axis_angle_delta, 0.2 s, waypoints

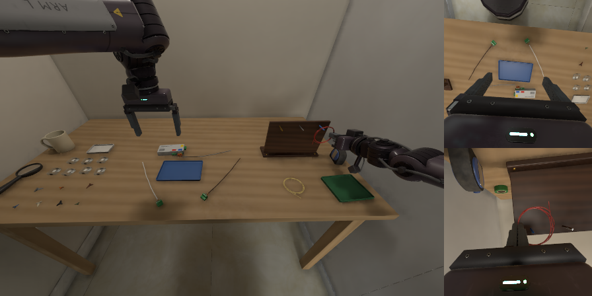R 675 -484 936, 95 1 -30, -1 100 0, 0. L 541 183 1046, 0 0 -100, 0 100 0, 110. Base. Camera 142 -4 1289, 79 -1 -61, -2 -100 0

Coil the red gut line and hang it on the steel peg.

right position: -1.0 2.5 0.1; rotation: -0.35 0.78 0.52 0.1; gripper: 0.0
left position: 0.0 0.0 0.0
base: 0.0 0.0 0.0
